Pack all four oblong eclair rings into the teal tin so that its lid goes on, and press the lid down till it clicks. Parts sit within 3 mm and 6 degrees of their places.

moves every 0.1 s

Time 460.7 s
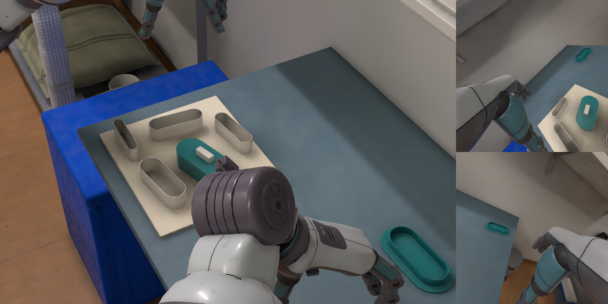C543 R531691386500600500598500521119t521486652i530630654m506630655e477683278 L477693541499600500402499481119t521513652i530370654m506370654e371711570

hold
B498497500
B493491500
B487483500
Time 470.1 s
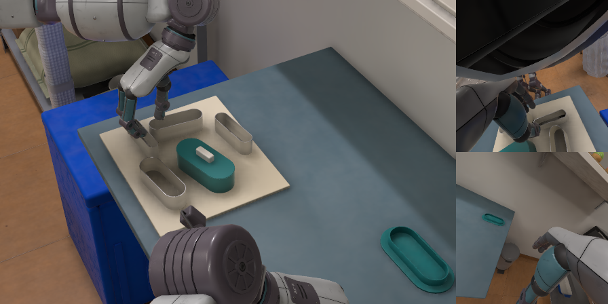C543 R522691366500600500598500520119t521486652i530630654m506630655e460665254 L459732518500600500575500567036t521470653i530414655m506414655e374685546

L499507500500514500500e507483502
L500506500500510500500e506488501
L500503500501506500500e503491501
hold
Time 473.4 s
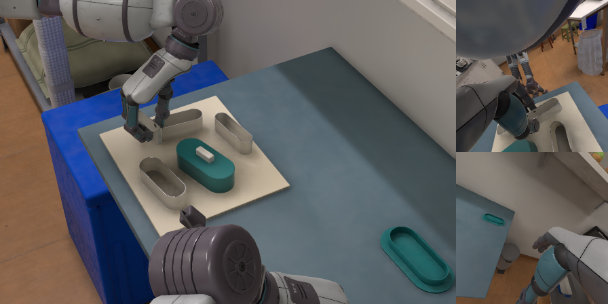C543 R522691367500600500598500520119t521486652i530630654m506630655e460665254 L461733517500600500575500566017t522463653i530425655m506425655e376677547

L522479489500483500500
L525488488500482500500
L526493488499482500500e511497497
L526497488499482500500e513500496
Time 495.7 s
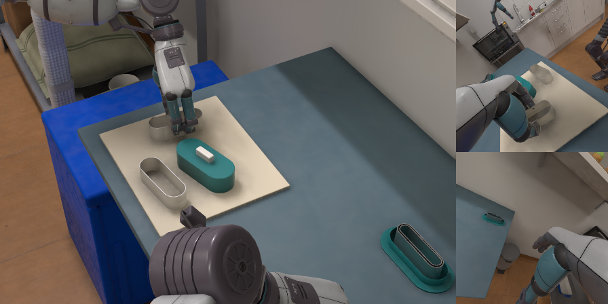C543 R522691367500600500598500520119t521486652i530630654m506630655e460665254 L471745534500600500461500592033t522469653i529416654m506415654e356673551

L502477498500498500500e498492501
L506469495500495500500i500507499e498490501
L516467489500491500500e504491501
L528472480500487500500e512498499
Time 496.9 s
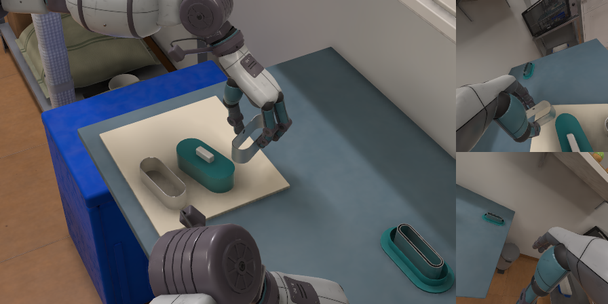C543 R522691367500600500598500520119t521486652i530630654m506630655e460665254 L513728504498600500413499550033t522469653i530416655m506416654e381673546

L544500468501482499500
L544501468501482498500
L544500469501482498500
L543501469501481499500e542501479
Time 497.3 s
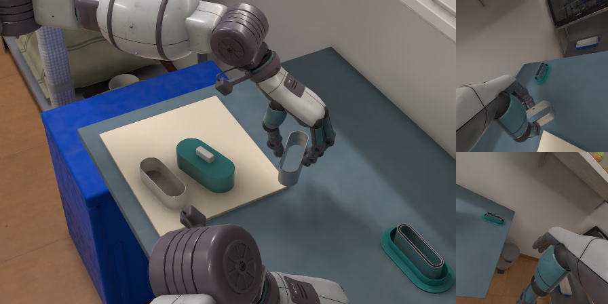C543 R522691367500600500598500520119t521486652i530630654m506630655e460665254 L532729490499600500403499524033t522469653i530416655m506416654e399675539

L544501468501481499500e545500475
L544501468501482499500e545501472
L544502468501482499500e545502468
L544501468501482499500e546501464
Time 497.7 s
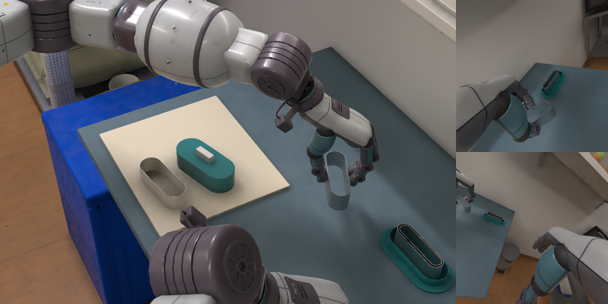C543 R522691367500600500598500520119t521486652i530630654m506630655e460665254 L549729478499600500400499500033t522469653i530416655m506416654e418675526

L544500468501482499500e546500460
L543502468501481499500e545500456
L543502468501481499500e545499451
L543502468502482499500e544498446
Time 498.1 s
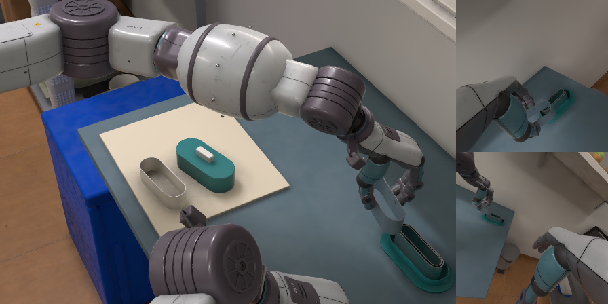C543 R523691367500600500598500520119t521486652i530630654m506630655e460665254 L568729464499600499404498473033t522469653i530416655m506416654e438675507

L540505471502484500500e539499445
L534510475501487500500e532501449
L525514482501490499500
L515515489502494499500
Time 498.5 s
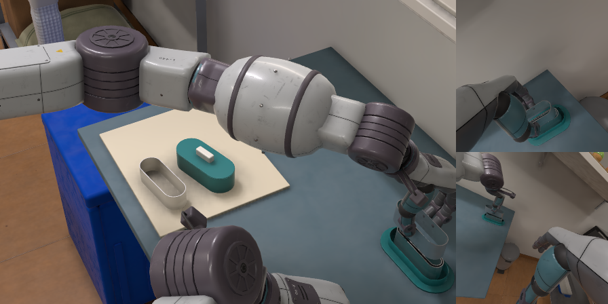C543 R523691366500600500598500520119t521486652i530630654m506630655e460665254 L584733452499600499412498453033t522469653i530416655m506416654e452675485

L507512495502497499500
L503506499
hold
hold
hold
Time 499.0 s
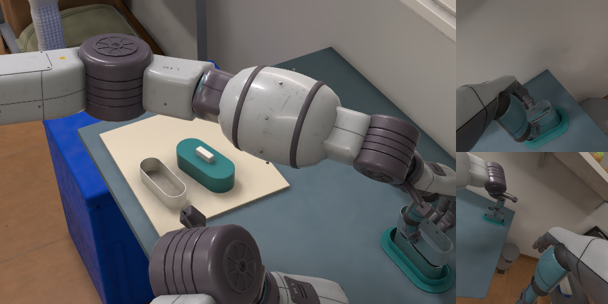C543 R522691367500600500598500520119t521486652i530630654m506630655e460665254 L585735451499600501413500452033t522469653i530416655m506416654e454676481

L499503500500500499500
L499506500
L499509500
L500511500
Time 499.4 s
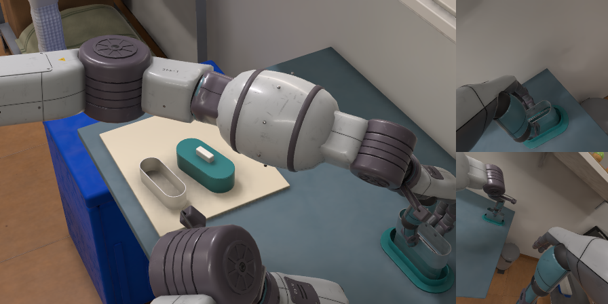C543 R522691367500600500598500520119t521486652i530630654m506630655e460665254 L585738451500600501413500452033t522469653i530416655m506416654e453678482

L500513499
L500513499
L500513500
L500513501
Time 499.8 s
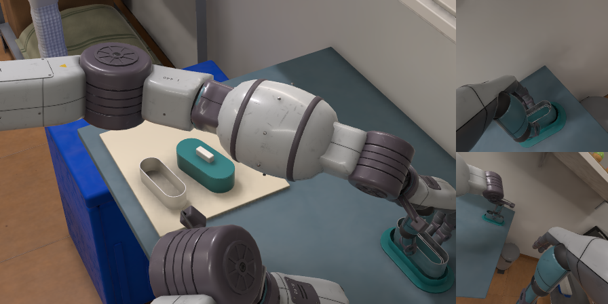C543 R523691367500600500598500520119t521486652i530630654m506630655e460665254 L585744451500600501412500452033t522469653i530416655m506416654e453681481

L500510500
L500505500
L500502500e500497501
hold
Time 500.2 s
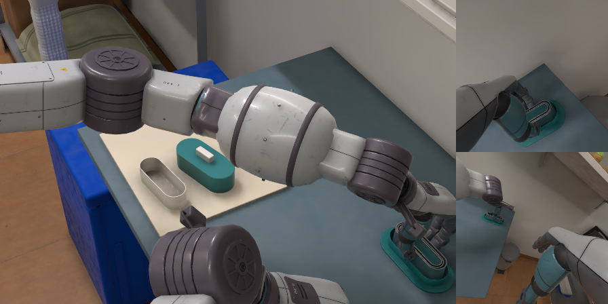C543 R522691367500600500598500520119t521486652i530630654m506630655e460665254 L585747451500600501412500452033t521469653i530416655m506416654e453682481

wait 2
Lt500495499i500503499m500502499
L500502500t500499500i500500501m500500501
Lt500501500i500499500m500499500
Lm500499500
Lt500501500i500499500m500498500
L500499500t500501500i500499500m500498500
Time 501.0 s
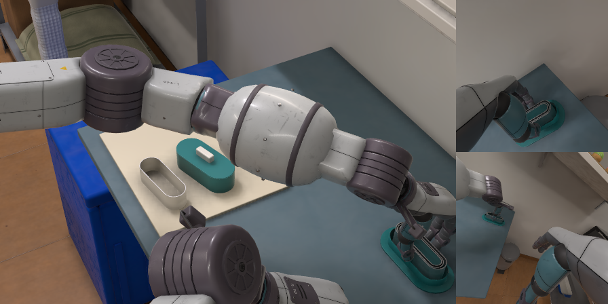C543 R522691367500600500598500520119t521486652i530630654m506630655e460665254 L585747451500600501412501452036t521471653i530414655m506415654e453681481

L499492501t500505500i500494500m500494501
L498483501t500509500i500491499m500490500
L492473502t500509500i500491499m500491500
L484469504500499500500i500494500
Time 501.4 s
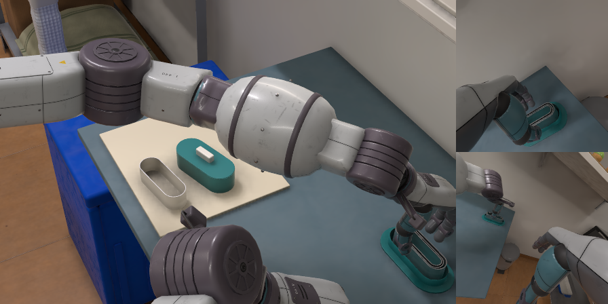C543 R523691367500600500598500520119t521486652i530630654m506630655e460665254 L584742451500600501412501452049t521477653i530408655m506407654e452679484

L472471509t500502500e484487534
L460478513500498500500e476490543
L452488516500498501500e471496545
L450496516499498502500e468500543
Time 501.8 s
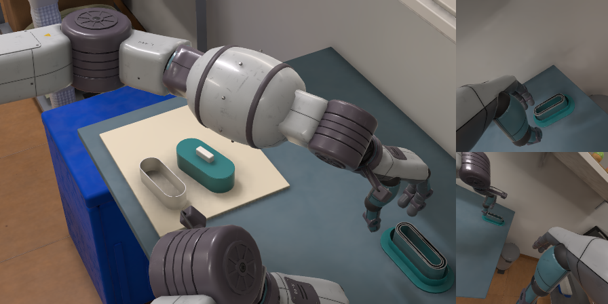C543 R522691367500600500598500520119t521486652i530630654m506630655e460665254 L567730457502600501414502449056t521480653i530403655m506404654e443675501

L449500516499498502500e467503540
L449501516e467501537
L449501515500498501500e466499535
L449500515e466499532
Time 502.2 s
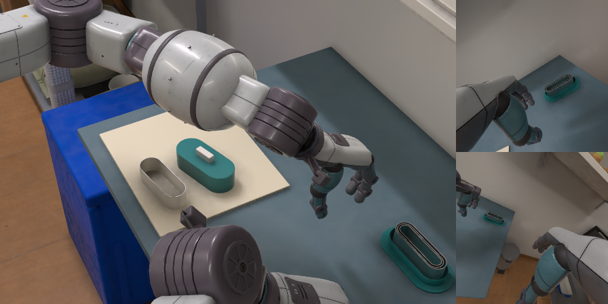C543 R523691367500600500598500520119t521486652i530630654m506630655e460665254 L545730464502600501415502447056t521480653i530403655m506404654e428676518

L449501516499498502500e465500530
L449500517499498502500e464499528
L449501516500498502500e463498527
L449500516500498502500e462497525
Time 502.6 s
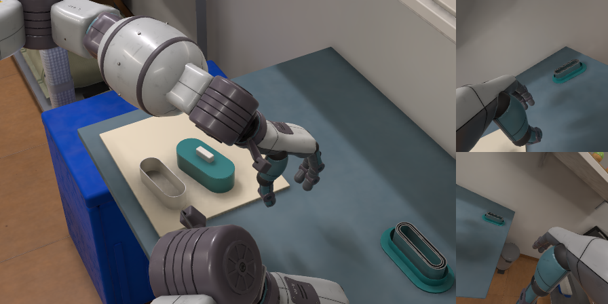C543 R523691367500600500598500520119t521486652i530630654m506630655e460665254 L523730471501600501417501444056t521480653i530403655m506404654e411675531

L448501516499498502500e461497523
L449500516499498501500e459495522
L448501516500498501500e457496521
L449500516500498501500e458494518
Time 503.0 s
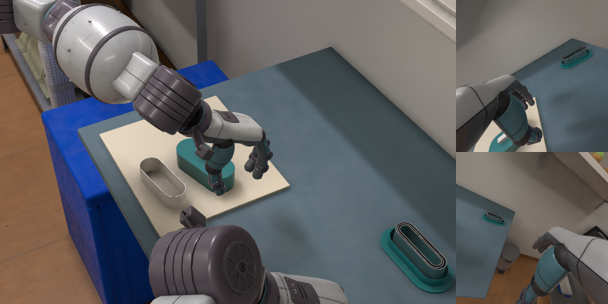C543 R522691367500600500598500520119t521486652i530630654m506630655e460665254 L501730478501600500419501442056t521480653i530403655m506404654e393674541

L450502515500498502500e457494517
L451503515499498502500e455495515
L456505514499498501500e458494512
L463507512500498501500e465495509
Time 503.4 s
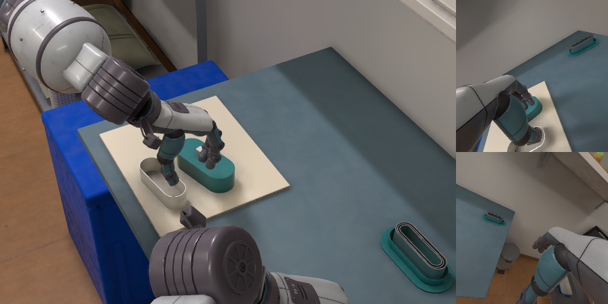C543 R522691367500600500598500520119t521486652i530630654m506630655e460665254 L480731484501600500421500439056t521480653i530403655m506404654e374671548

L474508508e476497505
L483508505
L492506502
L498502500
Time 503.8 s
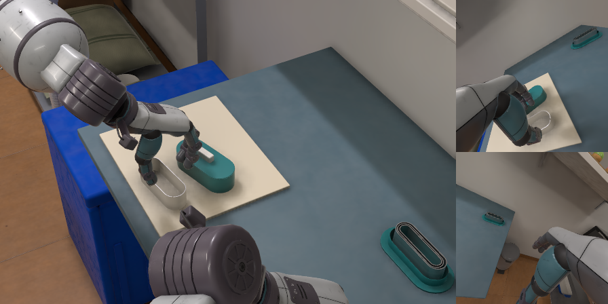C543 R522691367500600500598500520119t521486652i530630654m506630655e460665254 L471734487500600500421500439056t521480653i530403655m506404654e366670550

hold
hold
L500508501
L500517501
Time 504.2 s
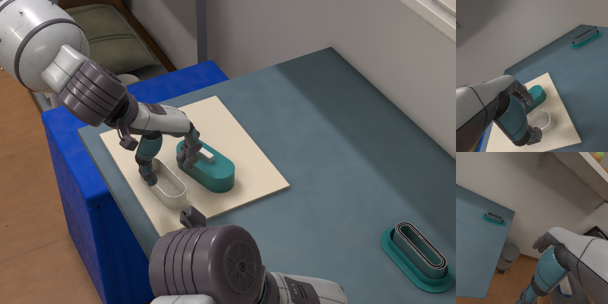C543 R522691367500600500598500520119t521486652i530630654m506630655e460665254 L472736487500600500421500438056t521480653i530403655m506404654e366671550

L500521501499500501500
L500520500
L500516500
L500512500
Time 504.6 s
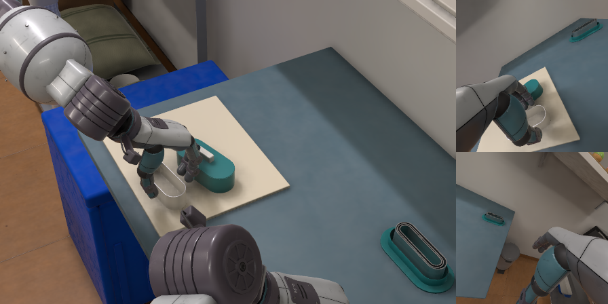C543 R523691367500600500598500520119t521486652i530630654m506630655e460665254 L471744487499600499421498438056t521480653i530403655m506405654e366674549

L500507500
hold
Lm500498501
hold
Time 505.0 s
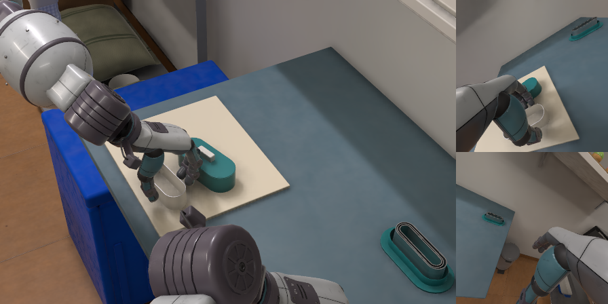C543 R522691367500600500598500520119t521486652i530630654m506630655e460665254 L471746487499600499421499438056t521480653i530403655m506404655e366674549

Lt500498500i500502500m500501500
Lt500495500i500505500m500505500
Li500505500
Lt500495500i500505500m500505500
Lt500496500i500506500m500505500
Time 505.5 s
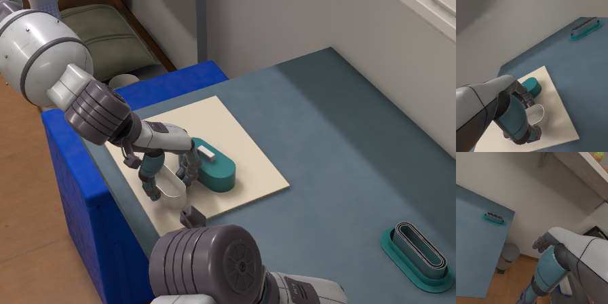C543 R523691367500600500598500520119t521486652i530630654m506630655e460665254 L472746487499600499421498438046t521476653i530409655m506409655e366674549

L500500500t500496500i500506500m500505500
Lt500501500i500506500m500505500
Lt500498499i500502499m500501499
Lt501493499i500503499m500501499
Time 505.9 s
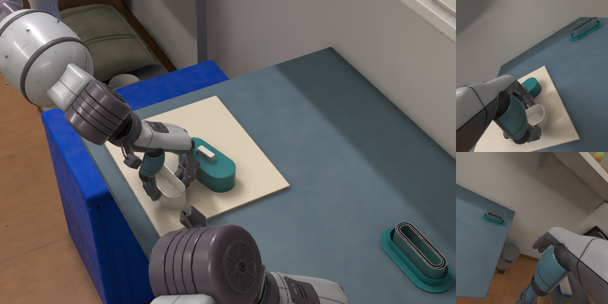C543 R522691367500600500598500520119t521486652i530630654m506630655e460665254 L472746487499600499421498438042t521476653i530413655m506413655e366674549

Lt501486498i500505499m500502499
L500499500i500506499
L500492500i500508498m500504499
L501483500i500509498m500505499
